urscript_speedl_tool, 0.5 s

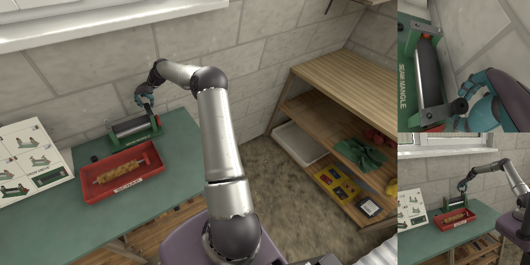R -258 644 699, 0 100 0, -98 0 21, 33, tips 15 23 124, 23 71 125, 6 71 125, -10 40 66, -21 39 59. Base. Camera 803, 0 78 63, 100 0 0

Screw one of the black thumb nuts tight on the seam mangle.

speedl(in_tool([0.001, 0.001, -0.001, 0.00, 0.00, 0.12]), a=5)
rq_move(194)
set_thumb([-0.001, 0.010, 0.000])
set_index([0.000, -0.007, 0.000])
set_middle([-0.001, -0.008, 0.000])
set_ring([0.000, 0.000, 0.000])
set_little([0.000, 0.000, 0.000])
set_base([0.000, 0.000, 0.000])
